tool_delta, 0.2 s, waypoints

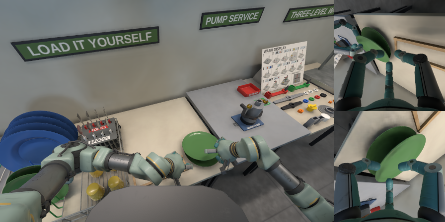R 226 636 338, -29 87 41, -50 -50 71, 43, tips 0 -30 133, 25 15 132, -25 15 133. L 67 606 260, 45 80 40, -52 59 -62, 28, tips 0 22 147, 19 -11 146, -19 -11 147. Base. Head 0 46. Camera 1473, 0 72 70, 100 0 0

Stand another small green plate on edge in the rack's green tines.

R500503498500500500499t500503499i500500500m500500500 L498481556517511487499t500500500i500501500m501501499 B500500500
